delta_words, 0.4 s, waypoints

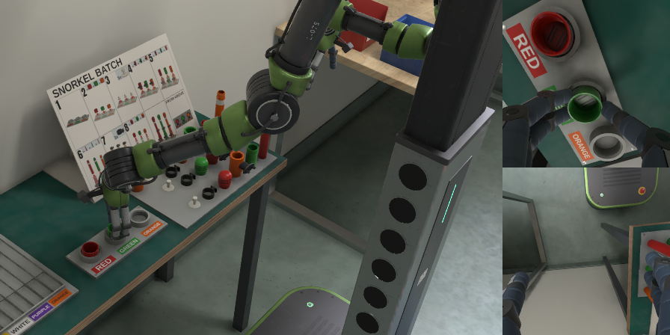R 296 1012 1736, 0 100 0, -60 0 -80, 126, tips 0 -75 146, 12 74 147, -12 74 147. L -194 1181 1242, 1 100 -2, -42 2 91, 30, tips 0 24 145, 12 -23 146, -12 -23 147. Base. Camera 1984, 6 62 79, 99 -10 0

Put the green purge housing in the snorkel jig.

R right 0i500500500m500500500 L down 4 near 1 tipaway 0 close 15t500492498i500507498m500507498 B500500500
